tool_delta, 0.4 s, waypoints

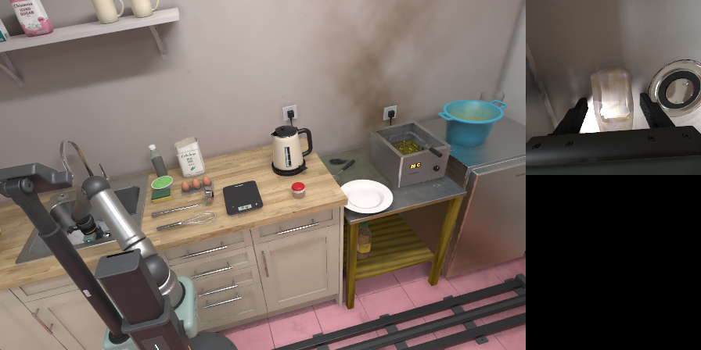R -971 1119 1118, 0 100 0, -18 0 98, 77. Base. Camera 1876, -7 57 82, 99 13 0

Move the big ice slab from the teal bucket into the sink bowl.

R500500492500500499503 B500500500
